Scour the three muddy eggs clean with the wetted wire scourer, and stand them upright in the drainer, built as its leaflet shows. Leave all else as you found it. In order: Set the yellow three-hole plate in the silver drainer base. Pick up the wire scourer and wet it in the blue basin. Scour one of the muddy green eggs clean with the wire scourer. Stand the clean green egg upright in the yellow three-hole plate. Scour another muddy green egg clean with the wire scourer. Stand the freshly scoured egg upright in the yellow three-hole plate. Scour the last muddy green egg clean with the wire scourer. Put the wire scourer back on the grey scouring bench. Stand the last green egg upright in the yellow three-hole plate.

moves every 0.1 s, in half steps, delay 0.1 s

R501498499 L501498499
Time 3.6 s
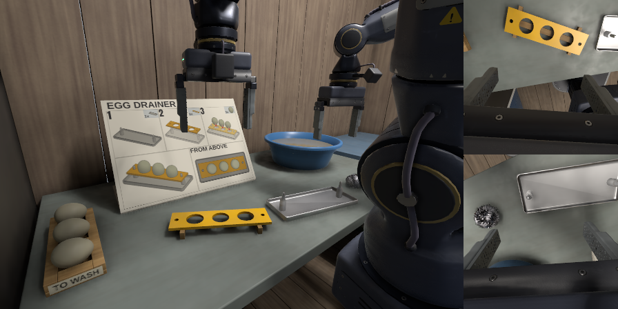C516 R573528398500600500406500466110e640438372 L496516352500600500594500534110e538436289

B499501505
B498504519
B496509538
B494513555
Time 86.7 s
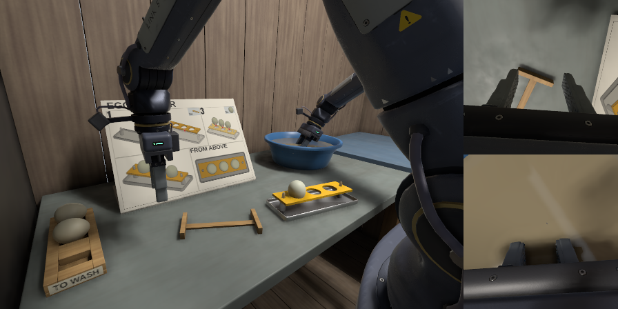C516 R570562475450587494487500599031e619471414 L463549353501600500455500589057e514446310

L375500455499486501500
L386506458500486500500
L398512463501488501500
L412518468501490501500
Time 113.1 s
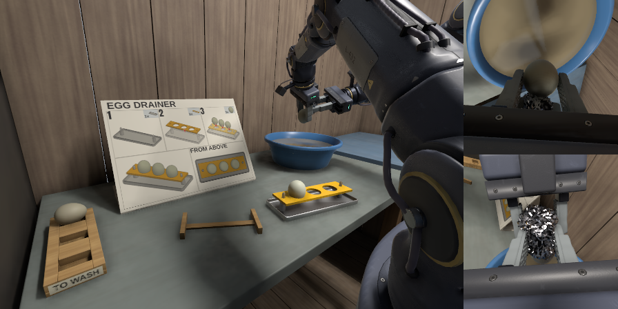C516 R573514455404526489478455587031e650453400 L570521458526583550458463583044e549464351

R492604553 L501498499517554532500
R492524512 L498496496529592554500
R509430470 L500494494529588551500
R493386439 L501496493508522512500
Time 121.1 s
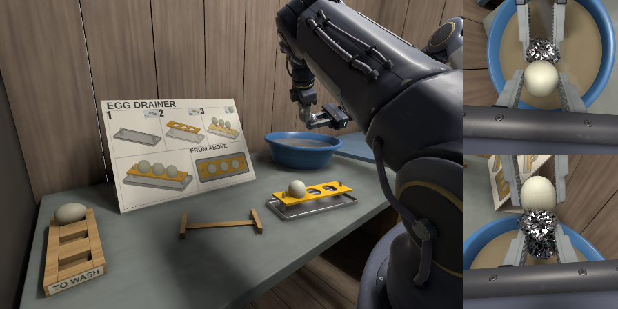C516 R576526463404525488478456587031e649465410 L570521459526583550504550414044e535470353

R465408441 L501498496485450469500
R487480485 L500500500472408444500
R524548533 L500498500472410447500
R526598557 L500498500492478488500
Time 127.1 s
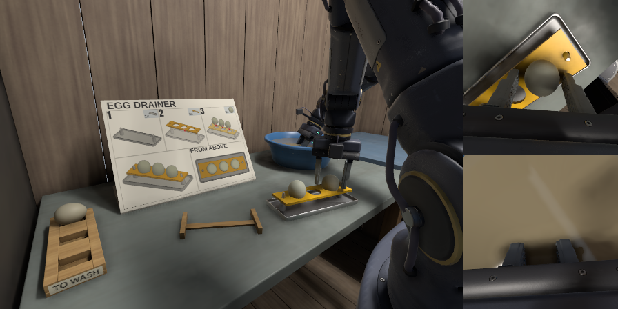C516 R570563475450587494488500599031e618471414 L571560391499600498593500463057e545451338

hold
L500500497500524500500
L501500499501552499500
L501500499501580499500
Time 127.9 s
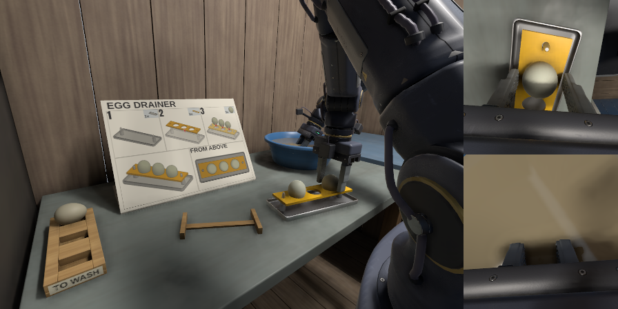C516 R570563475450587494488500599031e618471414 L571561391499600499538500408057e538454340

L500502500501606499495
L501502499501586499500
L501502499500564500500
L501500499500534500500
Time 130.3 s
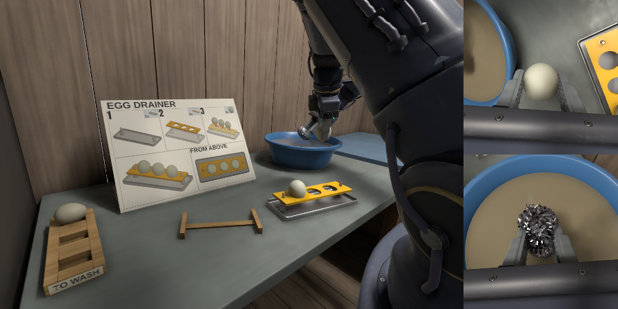C516 R576541473431572496480487597031e632461409 L572528419518592535489537408042e526452332

R525464482513486536500 L497456601518480478500
R526464483513486539500 L495472599512480481500
R528464482513486539500 L498486596506480484500
R529462480513486539500 L495498596501482487500
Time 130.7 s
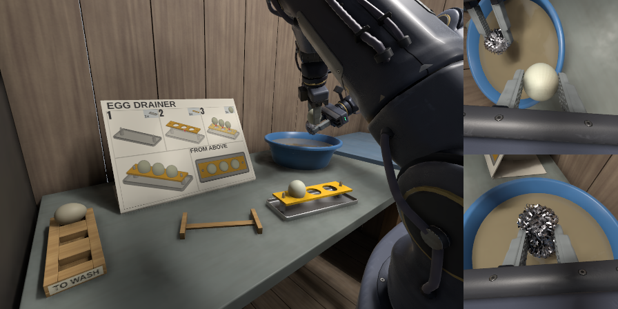C516 R581534469414551494477471593031e643461408 L571520440526584548508548412042e526457339

R525462479513486536500 L495504588497484492500
R516470482511488532500 L496506567498486493500
R506478484509490525500 L499504545498488493500
R492488488505494515500 L498500520
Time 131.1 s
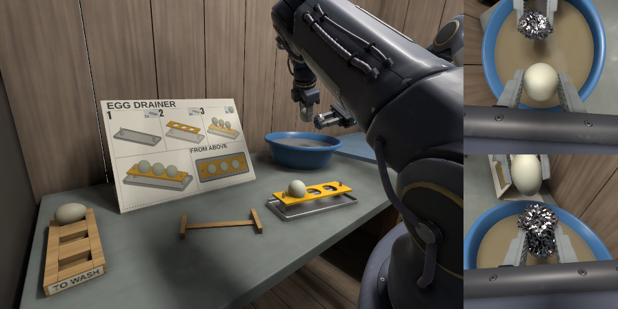C516 R586528466405530490477458588031e651464409 L571521457526583549521545413042e533469352

R486496492
R488500495
hold
hold
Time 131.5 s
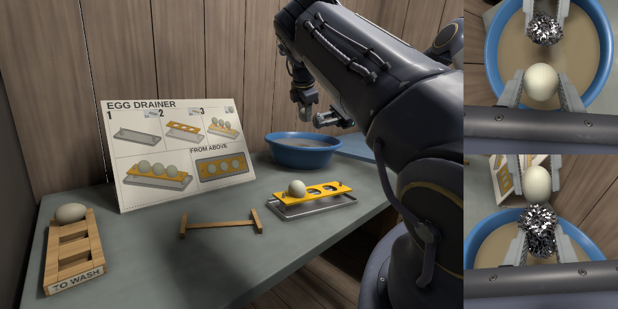C516 R584527465404525488478456587031e652465410 L571521459526583549523545413042e534471354

hold
R470492486
R445482474501500499500 L500496497498494496500
R452460464 L498496496488462475500
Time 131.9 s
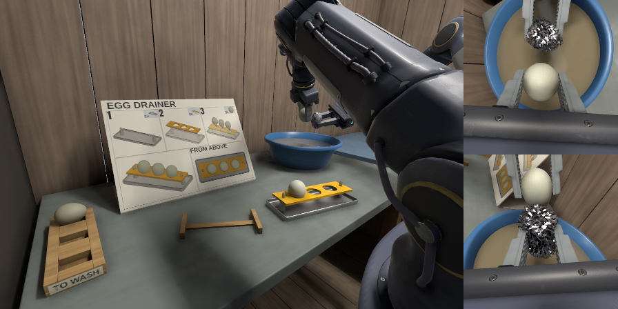C516 R580527464404525488478456587031e651465410 L571522459526583549523544413042e534471354

R477438460 L498498496480438463500
R475420450 L503498497495482490500
R461422448 L504498498517552532500
R484476482 L500500497529594554500
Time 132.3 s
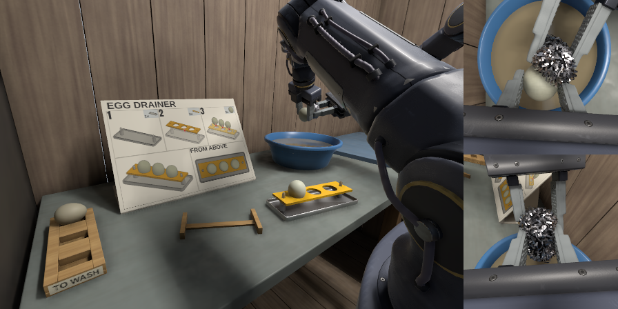C516 R574514456404526489478455587031e651456402 L571521459526583549542537417042e535470353

R522548529 L500500497529590551500
R525600558 L500498500508522512500
R502604554 L503496497485450469500
R498526509 L501494496472408444500
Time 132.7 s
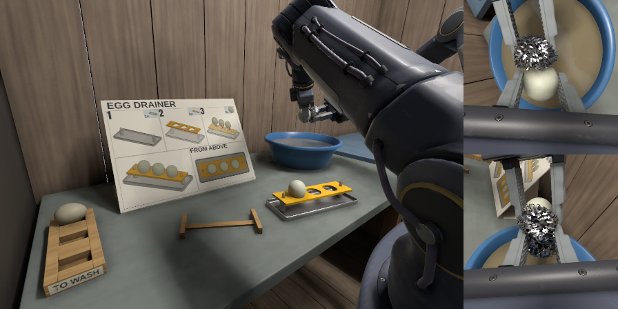C516 R575524462404526488477456587031e650460406 L571522459526583549502550414042e534472354

R504438463 L500494494472412447500
R486392438 L501494493492478488500e500508506
R464414442 L501498496517552532500
R485478486 L499504499531594555500
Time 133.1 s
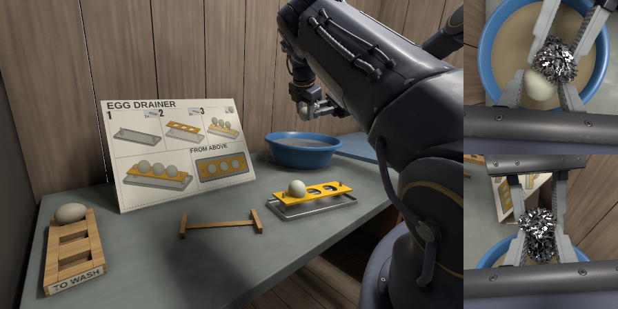C516 R574514455404526489478455587031e651456402 L571521458526583549542536417042e535470353

R524550533 L500500500529590551500
R525600558 L500500500508522512500
R502604551 L501496499485450469500
R496530507 L501496496469406445500
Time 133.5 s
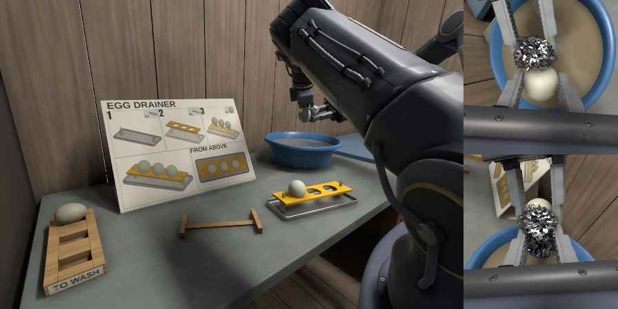C516 R575524462404526488477456587031e650459406 L571522459526583549501551414042e533473354

R504438466 L500494494471410446500
R488392440 L500494492495480487500
R464412442 L501498496518552530500
R485478484 L500502500531594555500
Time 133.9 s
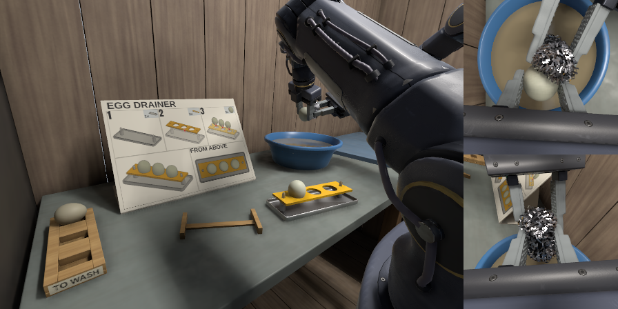C516 R574514455404526489478455587031e651456402 L571521458527583549541537417042e535470353

R524546530 L500502500529590554500
R530576547 L500498500512538522500
R507572537 L503496497494480489500
R488564525 L500494494483446468500
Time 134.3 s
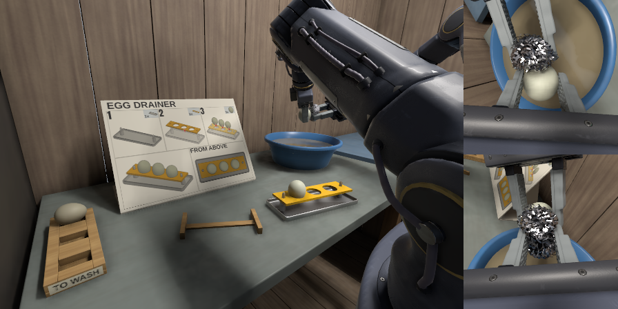C516 R576521460404526488478456587031e650458405 L571522459526583549494552415042e533473354

R487556520 L501496493483448468500
R494514503 L500496497497488492500
R506466484 L500498497511532518500
R512436470 L498498496518556533500
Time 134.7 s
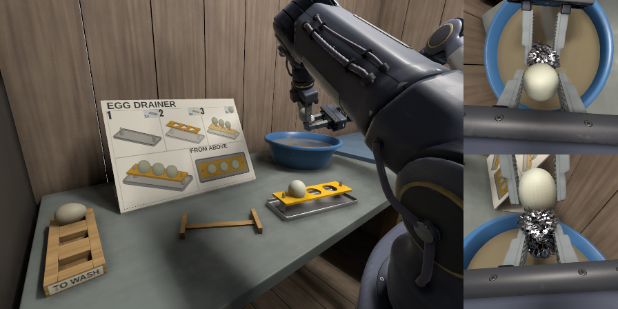C516 R574528463404526488478456587031e649465411 L571521459526583549517546413042e534471354

R506432464 L500500494515548528500
R481424455 L501500499499496499500
R461430451 L501500499480438463500
R487480482 L503498497471406443500
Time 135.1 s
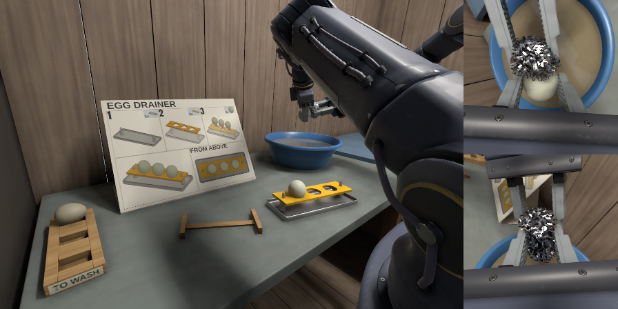C516 R573514456404526489478455587031e651456402 L571521459526583549502550414042e533472354

R524548527 L500496497472412447500
R526598557 L500496500494478489500
R501604552 L501496499517550529500
R496542519 L500496494529594554500
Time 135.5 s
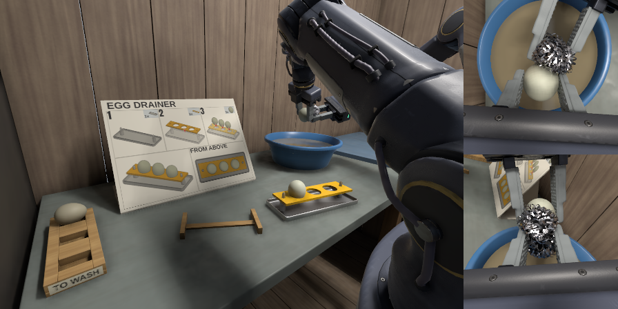C516 R575524461404526488478456587031e650459406 L571522459526583549542536417042e536471354

R509462481 L500496494529590551500
R498404449 L501496493509522514500
R475400439 L500500494486450471500
R486474479 L500498497469406445500e510500501
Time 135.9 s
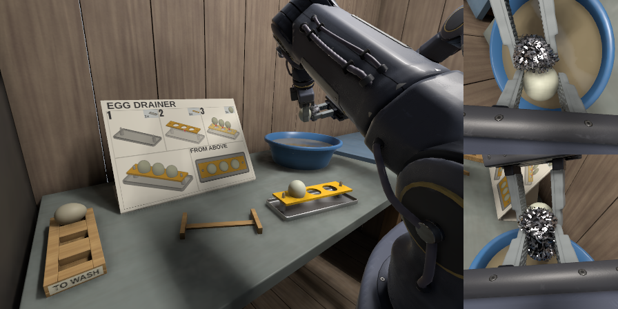C516 R575516457404526489478455587031e651458404 L571521458526583549501551414042e534472354

R517560532e488542546 L500498500471410446500
R511606556 L501500501494478486500
R483594542 L503496500517552529500
R485546516 L500496494529594554500
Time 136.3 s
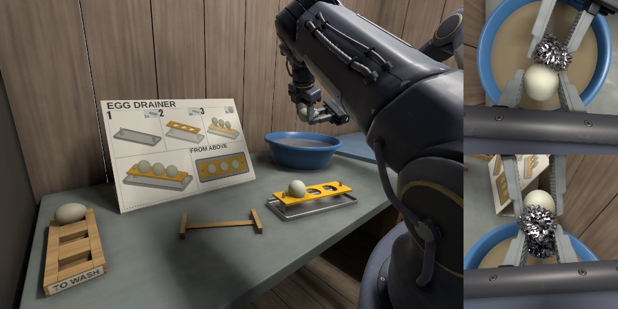C516 R575526462404526488478456587031e649461407 L571522459526583549542536417042e535471354

R508494497 L500496494528590553500
R514430467 L500498494509522514500
R505402447 L500498494485448469500
R499470480 L500498494472408444500
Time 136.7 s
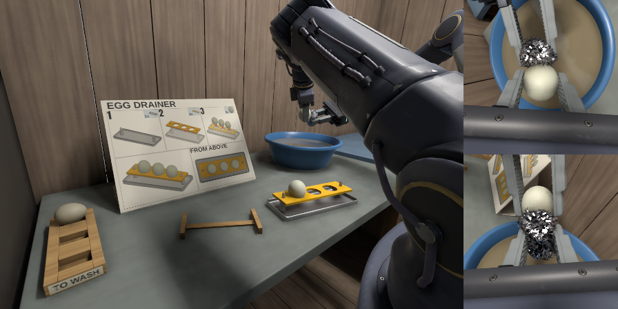C516 R575521460404526489478455587031e649461408 L571521459526583549502550414042e533472354

R500564530 L501498499471410446500
R492592544 L500500503488462478500
R481554521 L501498501506520511500
R475520501 L498494493518554530500
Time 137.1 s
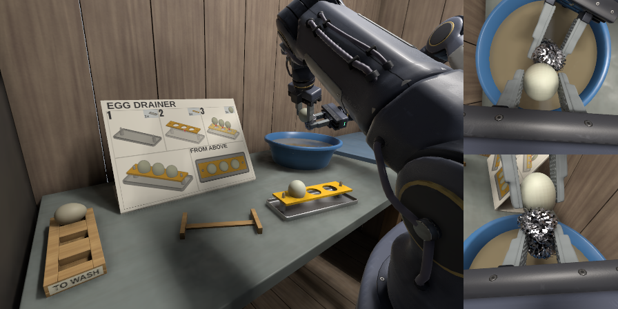C516 R575529464404526488478456587031e648464410 L571522459526583549548533419042e535471354

R479512497 L498496493517550529500
R500486492 L501498496500496497500
R519460485 L501500499482438464500
R510482493 L500498497472414447500
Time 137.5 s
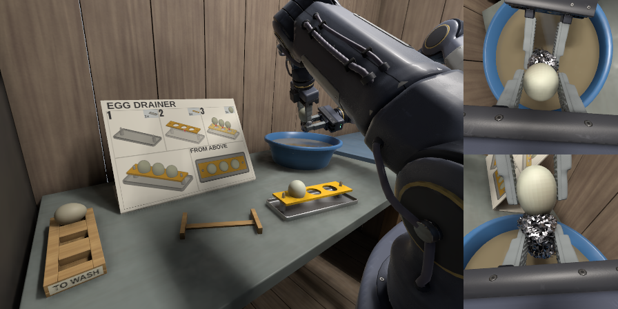C516 R573529463404526489478456587031e647466412 L571521459527583549535540415042e534471354

R486520503 L500500497471416449500
R489510500 L497504500473416450500
R509476490 L501500499474416452500
R505486491 L503496494474418452500
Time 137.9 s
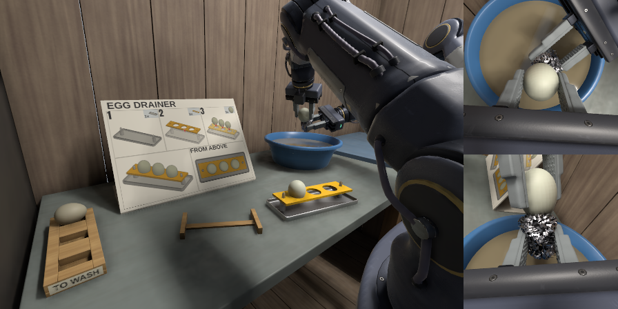C516 R573529463404526489478456587031e647466411 L570522459526583549586502449042e537469353

R485520505 L501498496475420453500
R490510502 L499500501474418452500
R509476490 L501498499475420450500
R505486491 L501496496475418450500
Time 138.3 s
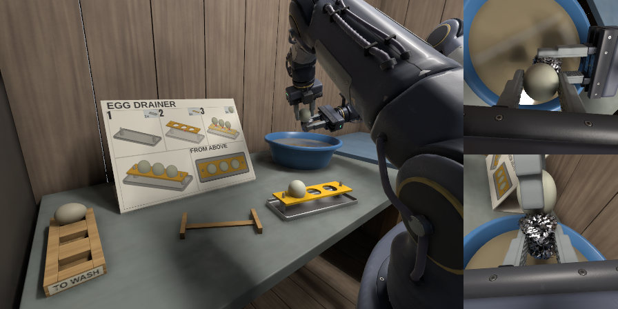C516 R573529463404526489478456587031e647466411 L571521459526583549594466507042e540468353

R485520502 L500498494475418453500
R492510500 L500500500474420452500
R511476488 L501498499474420452500
R505488491 L501498496475418450500e509500502
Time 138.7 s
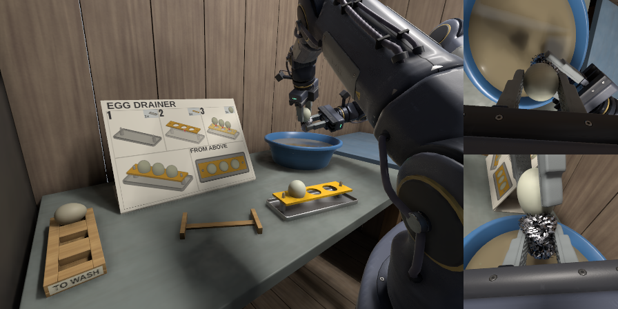C516 R573529463404526489478456587031e647466411 L570521459527583549558446560042e543466352

R486520503 L501498496474416452500
R489514503 L499502499474416452500
R508480491 L500498500477424454500
R515470484 L501496496486450468500
